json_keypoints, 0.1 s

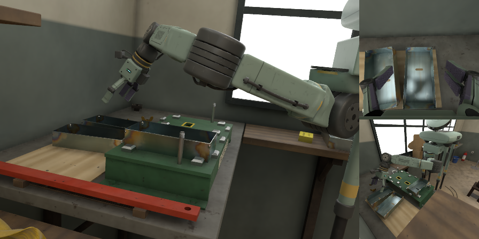R 852 -66 125, 55 -2 -84, -3 -100 0, 113. Base. Camera 405 762 289, 25 -94 -23, -96 -28 9
{"arm": {"points": [786.2, -64.3, 225.2, 853.9, 0.1, 124.9, 849.9, -132.6, 124.8]}, "base": [0.0, 0.0, 0.000]}

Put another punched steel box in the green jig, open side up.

{"arm": {"points": [786.2, -64.4, 202.2, 853.9, 0.1, 101.9, 849.9, -132.6, 101.8]}, "base": [-0.1, 0.0, 0.000]}
